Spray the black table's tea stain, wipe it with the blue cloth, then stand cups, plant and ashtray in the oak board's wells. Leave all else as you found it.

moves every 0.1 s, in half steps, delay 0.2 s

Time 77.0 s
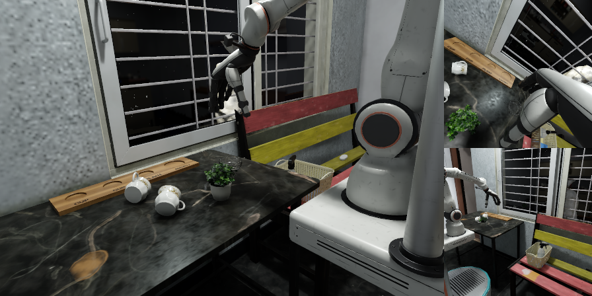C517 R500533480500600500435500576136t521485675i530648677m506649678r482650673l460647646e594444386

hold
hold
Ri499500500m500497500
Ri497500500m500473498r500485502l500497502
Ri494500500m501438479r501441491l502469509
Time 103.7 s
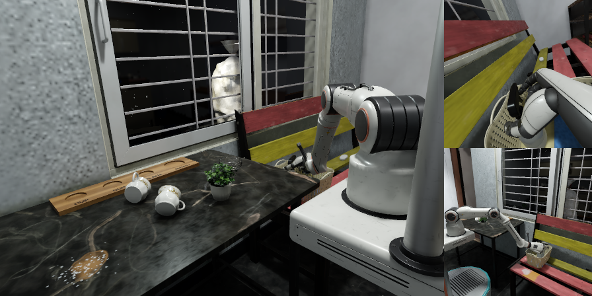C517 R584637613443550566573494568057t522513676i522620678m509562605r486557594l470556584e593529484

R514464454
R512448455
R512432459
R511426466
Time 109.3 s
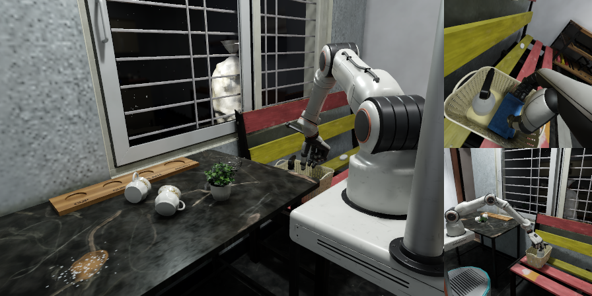C517 R599629590485599506573508568055t521529676i533605678m509605678r486558593l469556584e588499479

R499504498495500485500
R498502496498500490500
R499498498499500494500
hold
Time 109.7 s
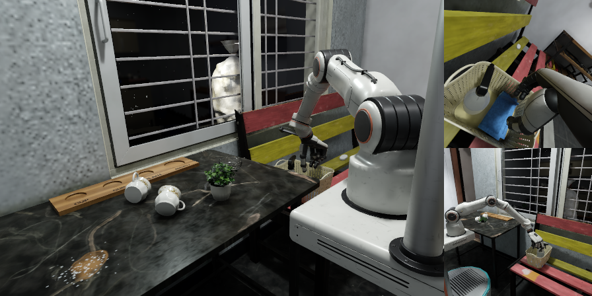C517 R601630590498600500574501567060t521526677i533607678m509607678r486557594l469556585e583504480

hold
R499526498
R499554498
R501574497
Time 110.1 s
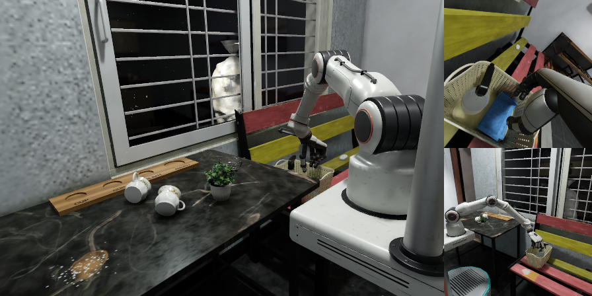C517 R601632590500600500574500567060t521526677i533607678m509607678r486557594l469556585e582506481

R502572499501498502500
R501576497
R499576498
R499572498
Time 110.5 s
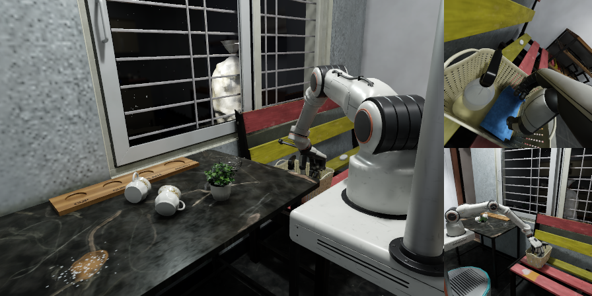C517 R601649590499600499573501568060t521526677i533607678m509607678r486557594l469556585e583519484

R500562500
R500546500
R501530497
R499516498
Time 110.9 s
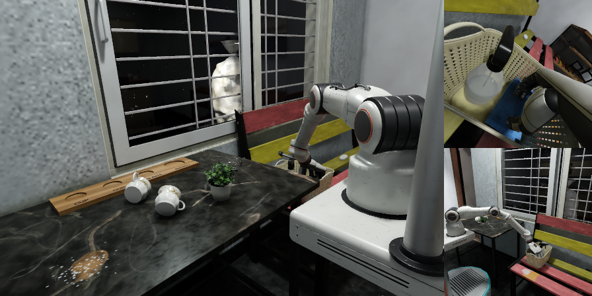C517 R601662590499600499573501568060t521526677i533607678m509607678r486557594l469556585e583529485

R499508498
R500500500
hold
Ri501500500
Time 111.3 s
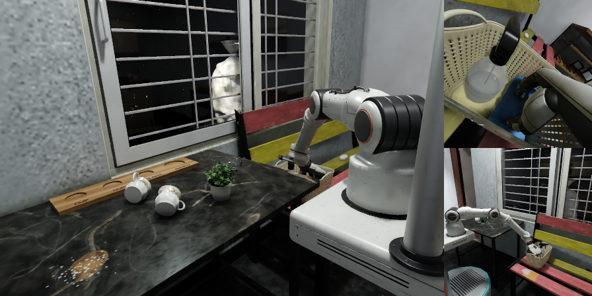C517 R601666590500600500573501568060t521525677i533607678m509607678r486557594l469556585e583534485

Rm500501500
R499500498
Ri500501500
R499502498
hold
R499504498t500503500i500497500m500498500
Rt500509500i500492500m500492500
Rt500512500i500488500m500489500
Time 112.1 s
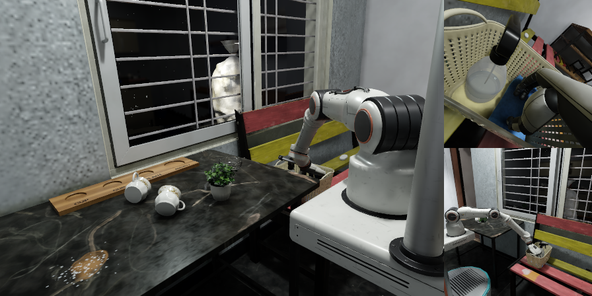C517 R601666590500600500573500568060t521525677i534607678m509607678r486557594l469556585e583535485

R500504496t500512500i500488500m500489500
Rt501504499i500498499m500498499
Rt502516496i499492498m500493498r500500496l501500497
Rt503526492i498487496m499488496l501501496
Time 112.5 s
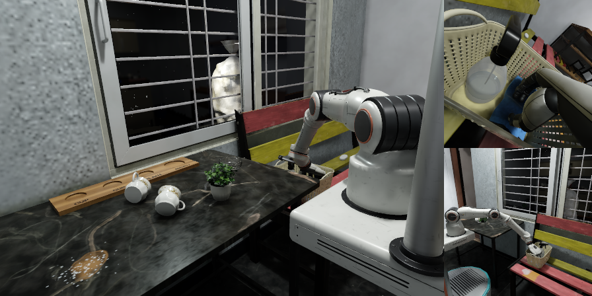C517 R601666590500600500573500568037t521537677i534594678m509595677r486557594l469556585e583535485

R500504496t502528492i498485497m499486496r500500496
Ri499490498r500500496l501501496
R501502497m500493498r500500496
Rt501509497m500495499r500501496l501501497
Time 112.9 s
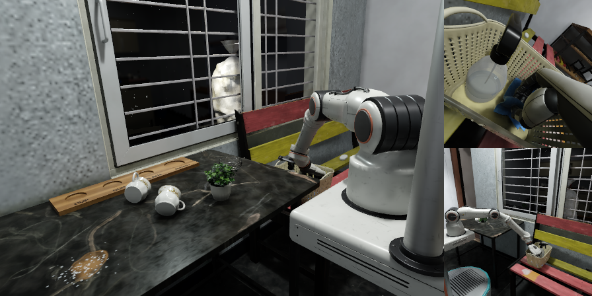C517 R601667590500600500573500568010t523555672i532586676m508586674r486557590l470556581e583535485

R500504496t500504499i500495499m500497500r500501496l500501497
Rt500505499i500494499m500496500r500501496l500501497
R498504496t501516495i499489497m500491497r500501496l500501497
Rt501518494i499488497m500490497l500501497
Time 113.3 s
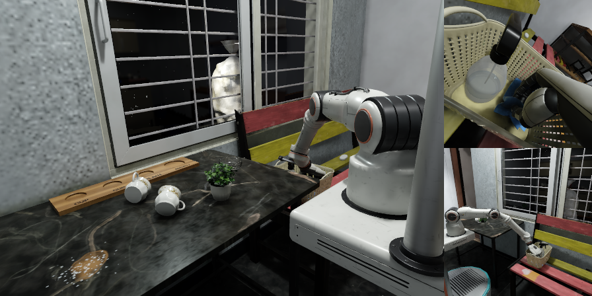C517 R601667590500600500573500568009t523555672i533586676m508585675r486558585l470558577e583535485

Rt501519493i498488496m499490496r499502498
Ri498487496m499490496r499502498
Rt501520493m499490496
Rr500502499
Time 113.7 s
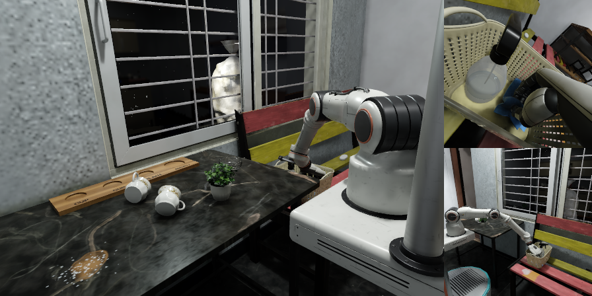C517 R601667590500600500573500568007t523555673i533584677m508583676r486559581l469559573e583535485

R499494498500500500500i498487496m500489496
R499474498i498486496
R499448498t502521492m500488495
R500412500i498485495
R500384500t501522492m499488495
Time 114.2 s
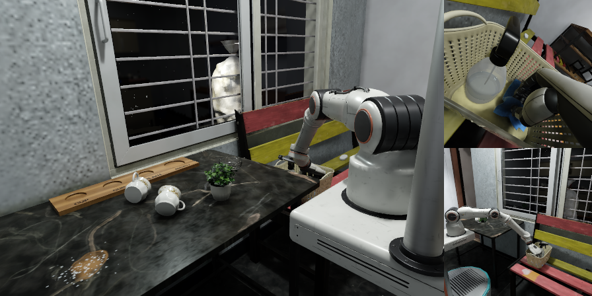C517 R601664590500600500573500568006t523555674i533583678m509583676r486561580l469559572e583530485

R502364499
R501360497t501523491
R501358497i498485495m499488495
R498362496
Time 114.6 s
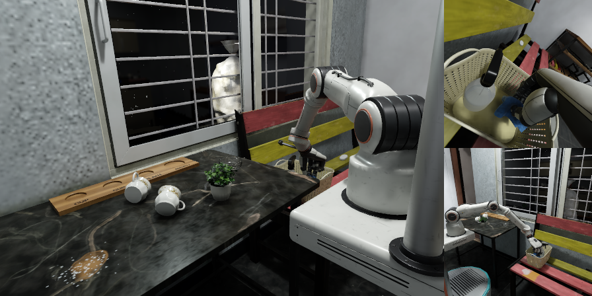C517 R601642590500600501573499568006t523555674i533583678m509582677r486561580l469559572e583513483

R493358494497496499500
R484360490497492499500t501524491m499487495
R473360484498488501500
R463362477498486501500i498485494
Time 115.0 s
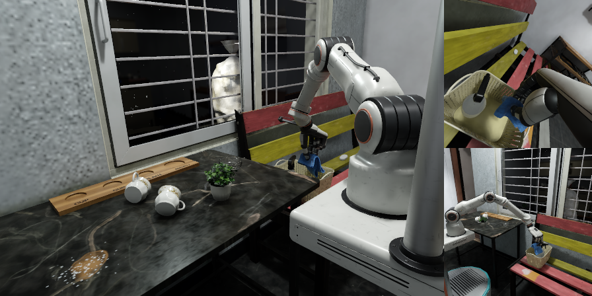C517 R600613590500600501573499569006t523555674i533583678m509582677r486561580l469559572e583493476

R453372469498486501500t501525490i498484494
R440374461498486501500
R431382455496486502500
R422388450496486502500
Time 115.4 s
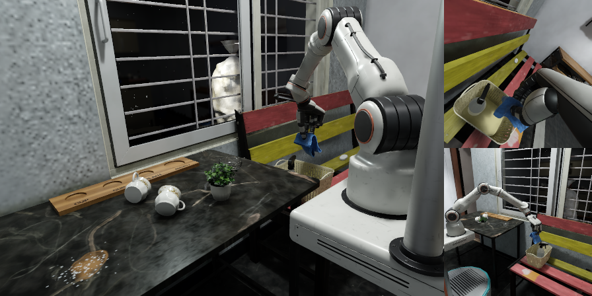C517 R591581584500600501565499576006t523555675i534582678m508581677r486561580l469559572e580470460

R414404443498486501500
R406410435498486501500
R401422429497486499500
R399434425498486501500
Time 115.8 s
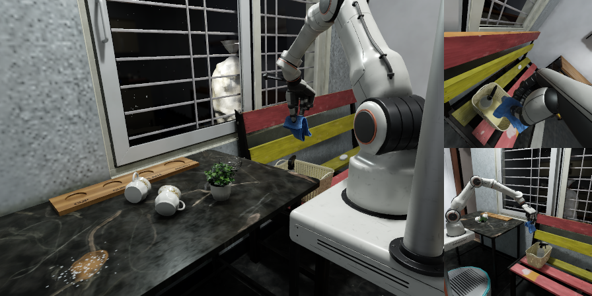C517 R574559573500600501557499582005t524555675i534582678m508581677r486561580l469559572e576458444

R395446421496486502500
R395454416496486502500m500487494
R393462411496486502500
R394470408496486502500
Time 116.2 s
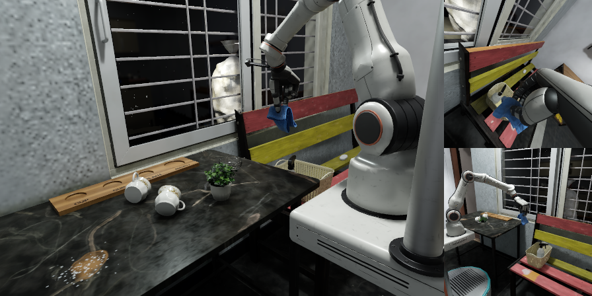C517 R554547559500600501549499587005t524555675i534582678m508581677r486561580l469559572e573452433

R393478406498486501500
R396482405498486501500
R397486402496484502500
R399490401496484502500
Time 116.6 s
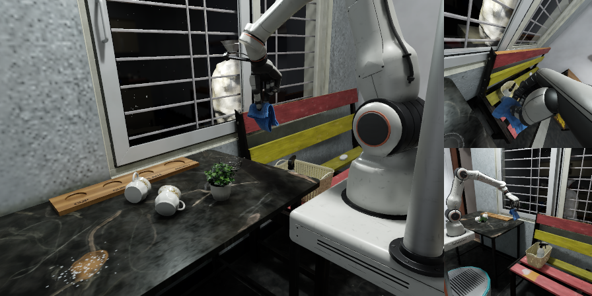C517 R528540537501600501539499592005t525555675i534582678m509580677r486561580l469559572e571447417

R403494399496486502500
R404496397496486502500
R405496394496486502500
R404496392496484502500
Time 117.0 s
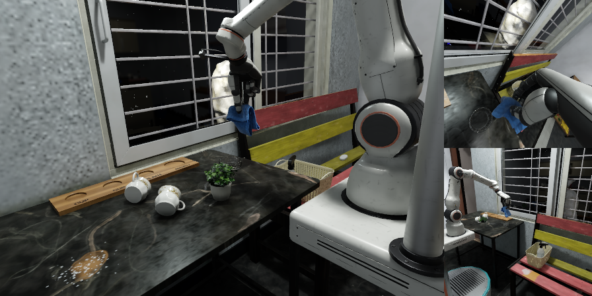C517 R507539515501600501530499595005t525555675i534582678m509580677r486561580l469559572e571445410

R409498394496484502500
R409498390496486502500
R413498388498486501500
R416500389496486502500
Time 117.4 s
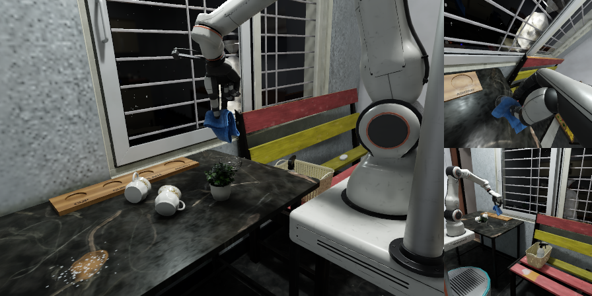C517 R486538492501600501519499598005t525555675i534582678m509580677r486561580l469559572e569445405

R414500385496484502500
R419500386496484502500
R421500382496486502500
R424502383496486502500
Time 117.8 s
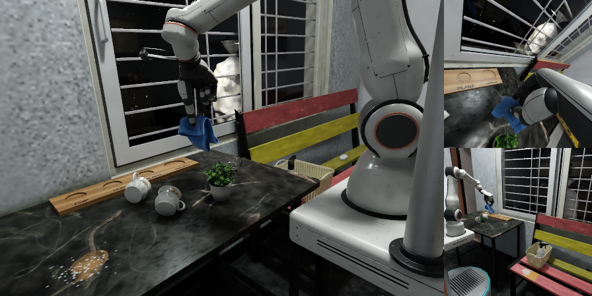C517 R468538467501600501509499600005t525555675i534582678m509580677r486561580l469559572e563446402

R425504380497484503500t499526490
R427506380498484501500
R429508381498486501500
R430512378496486502500
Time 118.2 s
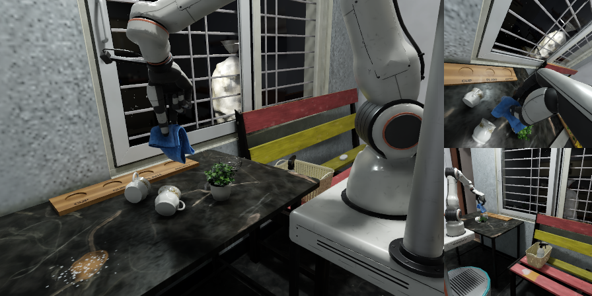C517 R453539445500600501500499600005t526555675i534582678m509580677r486561580l469559572e557448399

R434516376496486502500
R437520377496484502500
R440524376496484502500
R443528377498486501500
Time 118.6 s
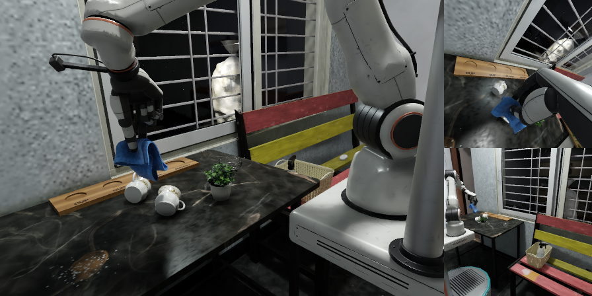C517 R438542418501600501490499600005t526555675i534582678m509580677r486561580l469559572e546452393

R444538374499486503500i497483494
R447546379497484503500
R453558385496484502500
R459572396496486502500
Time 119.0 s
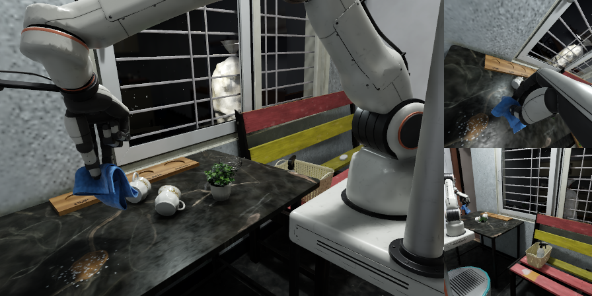C517 R425549391501600501480499598005t526555675i534583678m509580677r486561580l469559572e534460384

R470588421499488503500
R480600443499490503500m499488494
R490598469496494502500
R497590488
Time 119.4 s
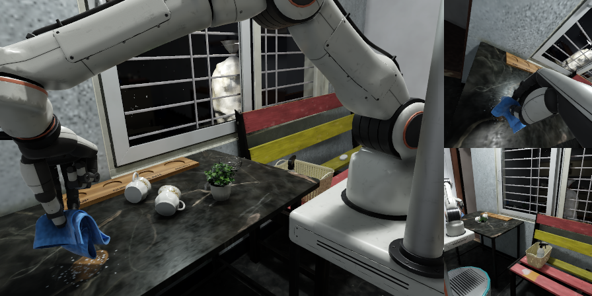C517 R415568368501600501470499595005t527555675i535582678m509580677r486561580l469559572e522474372

R501572497
R503548501
R503524501
R503510501
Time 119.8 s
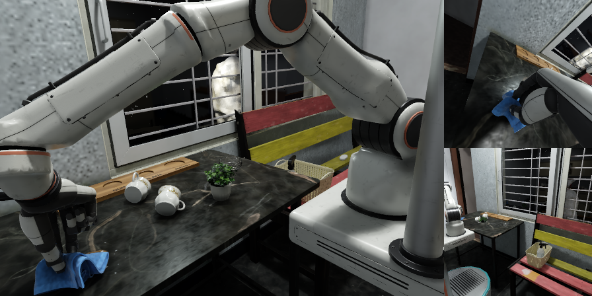C517 R414586365501600500468500595005t526555675i535582678m509579677r486561580l469559572e518480370

R502502499
hold
hold
hold
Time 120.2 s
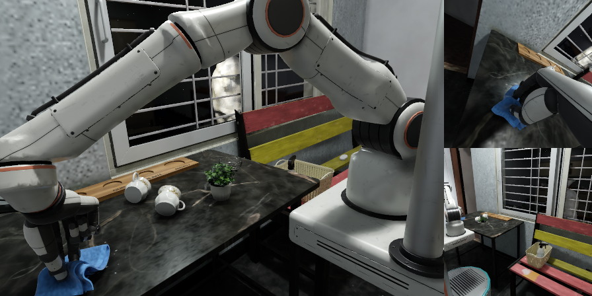C517 R414589365500600500468501595005t526555675i535582678m509579677r486561580l469559572e517481370

hold
hold
R503498503
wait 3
R503500501
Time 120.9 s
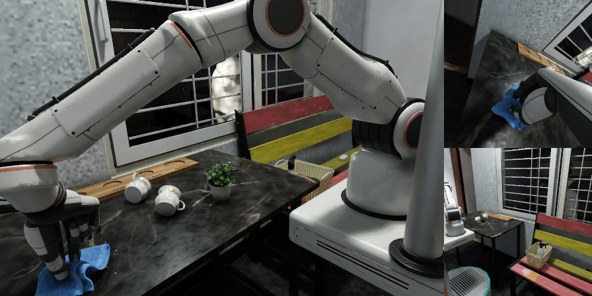C517 R415589365500600500468501595005t526555675i535582678m509579677r486561580l469559572e517480370

R503506501
R505510506
R518512520
R533512533
R541512541
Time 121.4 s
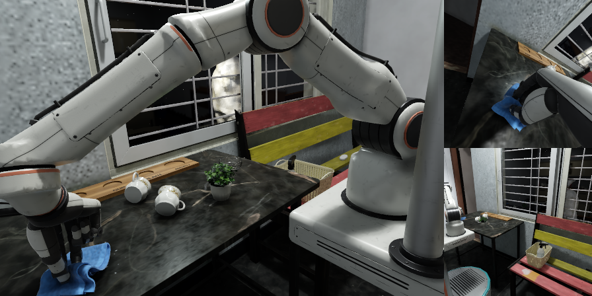C517 R415590366501600500468500595005t527555675i535582678m509579677r486561580l469559572e517481370

R542510544
R544510548
R544510548
R544510548
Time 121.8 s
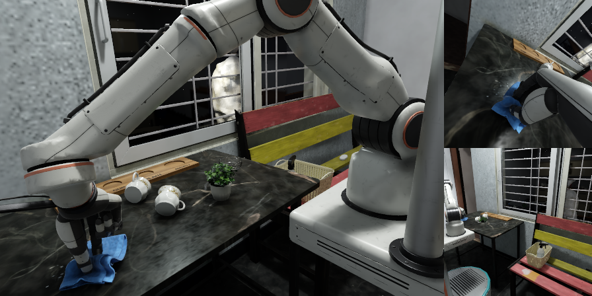C517 R423592375500600499468500595004t527555675i535582678m509579677r486561580l469559572e521474374

R540512548
R524512546i496484494
R504512542
R481512531
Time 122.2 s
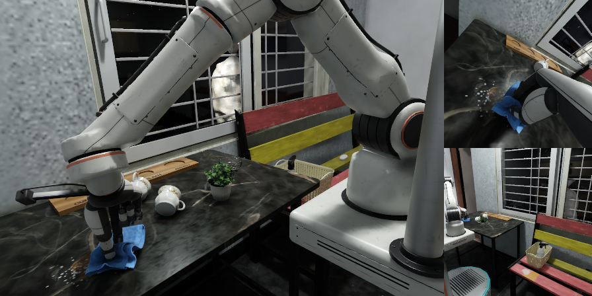C517 R431592385499600499468501595004t527555675i535582678m509579676r486561580l469559572e527467379

R465512510
R460512485
R459512464
R461512454
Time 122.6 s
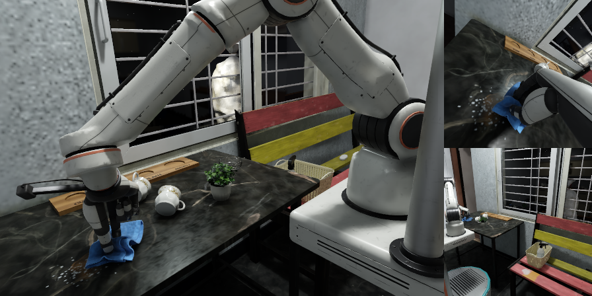C517 R426592389500600499468501595004t526555675i534582678m508579676r486561580l469559572e524469381

R461512454
R460512452
R461514454
R461514459
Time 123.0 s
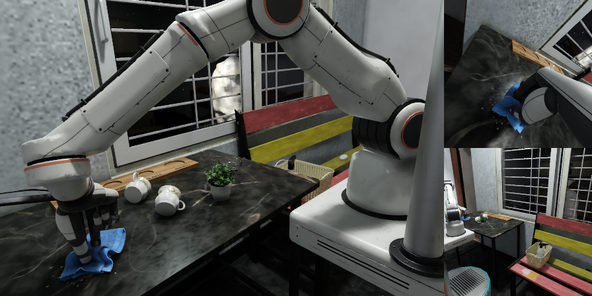C517 R416592379500600500469500595004t526555675i534582678m508579676r486561580l469559572e517478375

R461512472
R462514500
R472514526
R497512541
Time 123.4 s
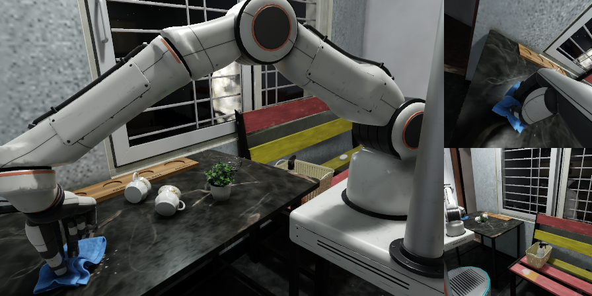C517 R407592373501600500468500595004t526555675i534582678m508578676r486561580l469559572e512486373

R520514548
R538514549
R544514548
R547514549
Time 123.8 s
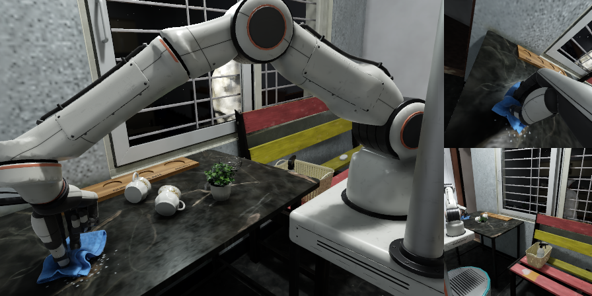C517 R407592381500600500468500595004t526555675i534582678m508578676r486561580l469559572e513484376

R548514551
R547514549
R545514545
R535514532
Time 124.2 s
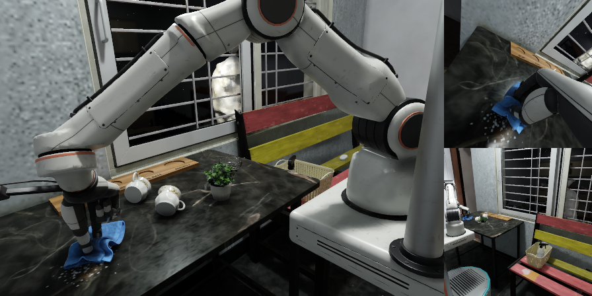C517 R417592392499600499468500595004t526555675i534582678m508578676r486561580l469559572e519474382

R523514520
hold
R509514505
hold
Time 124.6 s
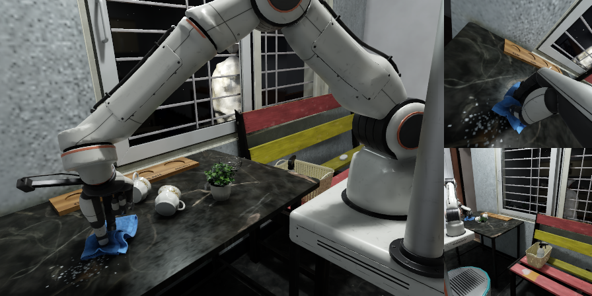C517 R421592397499600499468500595004t526555675i534582678m508578676r486561580l469559572e522470384

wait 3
R507514497
R510514480
R513514461
R512514446
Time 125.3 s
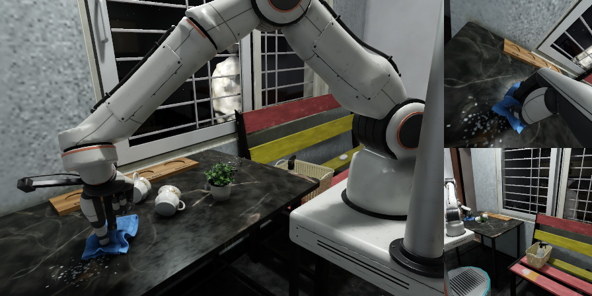C517 R422592397499600500468500595004t526555675i534582678m508579676r486561580l469559572e522470384

R506514442
R501514440
R494514443
R486514445
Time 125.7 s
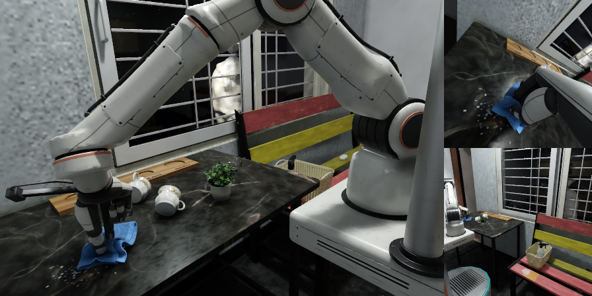C517 R423592386499600500468500595004t526555675i534582678m508579676r486561580l469559572e522472378

R478514448
R472514449
R473514451
R483514453
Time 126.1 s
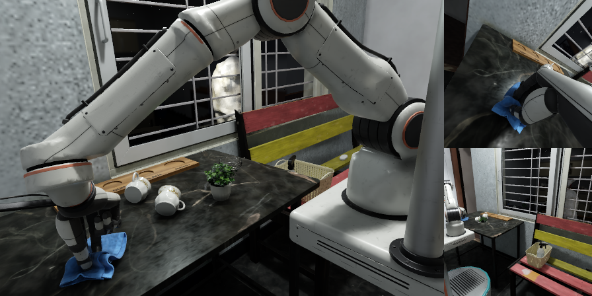C517 R420592375500600500469500595004t526555675i534582678m508579676r486561580l469559572e520476374

R498514463
R521514484
R539514504
R547514525
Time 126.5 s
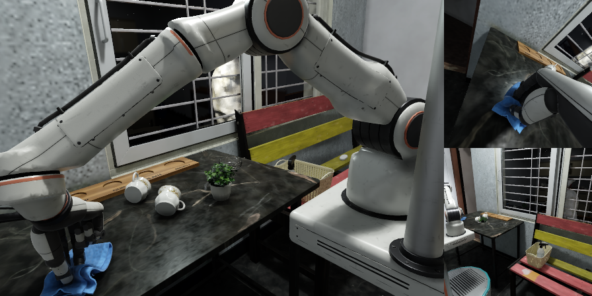C517 R416592366500600500468500595004t526555675i534582678m508579676r486561580l469559572e517481370

R544512539
R540514548
R534514550
R525514554
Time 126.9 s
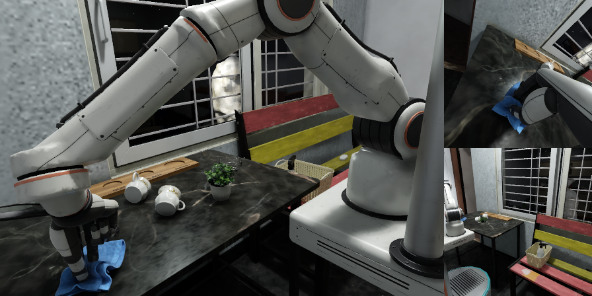C517 R423592370499600500468500595004t526555675i534582678m508579676r486561580l469559572e522474372

R515514557
R505512559
R495514562
R487514559
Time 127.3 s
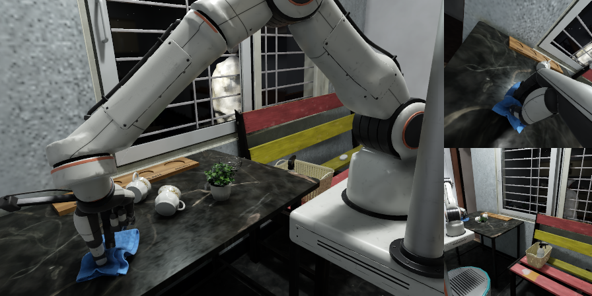C517 R427592381499600499468500595004t526555675i534582678m508578676r486561580l469559572e525469377

R486514551
R491514537
R496514524
hold
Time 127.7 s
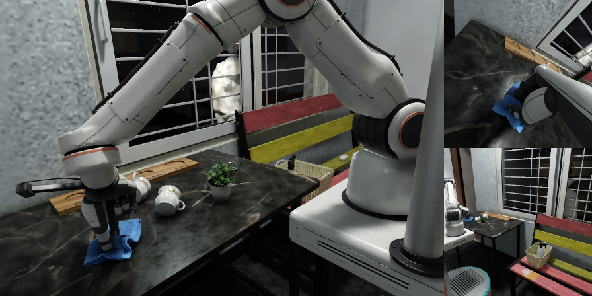C517 R424592393500600499468501595004t526555675i534582678m508578676r486561580l469559572e523469383

hold
hold
R501478502
R502452504
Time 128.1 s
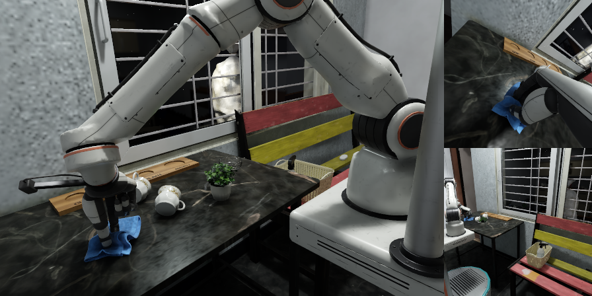C517 R424592395500600499468501595004t526555675i534582678m508578676r486561580l469559572e523470383

R504420505
R510394507500502500500
R525380515501506502500
R541388527500510500500
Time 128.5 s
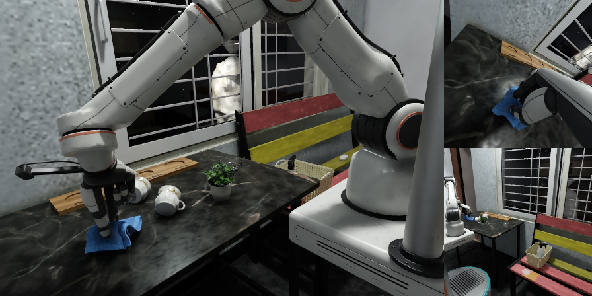C517 R424580396500600500468500595004t526555675i534582678m508579677r486561580l469559572e530463385

R557398542499512498500
R569408554499512498500
R579420562502512499500
R586430568502514499500
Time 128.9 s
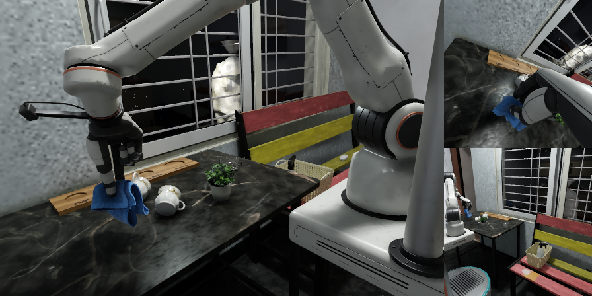C517 R432559402499600499474500597004t526555675i534582678m508579677r486561580l469559572e540455388

R589442573501514497500
R591448577501514497500
R592454581501514497500
R595460582501514497500
